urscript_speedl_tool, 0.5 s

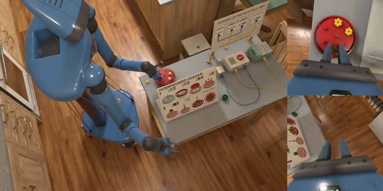R 82 1454 318, 66 75 5, 5 2 -100, 31. L 7 1621 898, 41 90 15, 35 0 -94, 24. Base. Camera 1690, -7 91 42, 100 7 0

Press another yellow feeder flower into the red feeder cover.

speedl(in_tool([-0.001, 0.000, 0.000, 0.00, 0.00, 0.00]), a=5) # right
rq_move(172) # right
speedl(in_tool([-0.012, 0.000, 0.026, 0.00, 0.00, 0.00]), a=5) # left
rq_move(255) # left
set_base([0.000, 0.000, 0.000])
